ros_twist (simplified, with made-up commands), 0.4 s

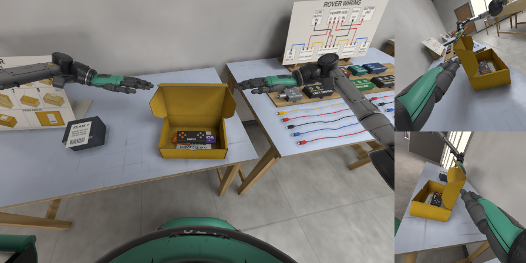R 541 -222 938, -17 38 -91, 27 91 32, 30, tips 56 104 74, 27 144 97, 4 153 102, -17 144 98, -40 123 85. L 537 273 936, -16 -38 -91, -28 90 -33, 30, tips 55 -104 75, 27 -145 95, 5 -153 102, -17 -145 97, -40 -123 85. Base. Head 1 48. Camera 117 2 1326, 59 2 -80, 2 -100 0

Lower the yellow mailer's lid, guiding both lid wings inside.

right_twist: {linear: {x: 0.042, y: 0.135, z: -0.001}, angular: {x: -0.06, y: -0.36, z: 0.31}}
right_gripper: {position: 0.030}
right_thumb: {thumb_x: 0.000, thumb_y: 0.000, thumb_z: 0.000}
right_index: {index_x: 0.000, index_y: 0.000, index_z: 0.000}
right_middle: {middle_x: 0.000, middle_y: 0.000, middle_z: 0.000}
right_ring: {ring_x: 0.000, ring_y: 0.000, ring_z: 0.000}
right_little: {little_x: 0.000, little_y: 0.000, little_z: 0.000}
left_twist: {linear: {x: 0.044, y: -0.134, z: -0.001}, angular: {x: 0.05, y: -0.38, z: -0.31}}
left_gripper: {position: 0.031}
left_thumb: {thumb_x: 0.000, thumb_y: 0.000, thumb_z: 0.000}
left_index: {index_x: 0.000, index_y: 0.000, index_z: 0.000}
left_middle: {middle_x: 0.000, middle_y: 0.000, middle_z: 0.000}
left_ring: {ring_x: 0.000, ring_y: 0.000, ring_z: 0.000}
left_little: {little_x: 0.000, little_y: 0.000, little_z: 0.000}
cmd_vel: {linear: {x: 0.000, y: 0.000}, angular: {z: 0.000}}
head: {pan: 0.00, tilt: 0.00}
